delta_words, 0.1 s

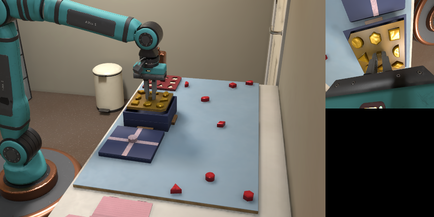R -53 585 1228, 0 100 0, -97 0 23, 14. Base. Camera 695, -1 46 89, 100 1 0

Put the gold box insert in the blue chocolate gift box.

R down 3 away 1 tipaway 0 close 3 B500500500
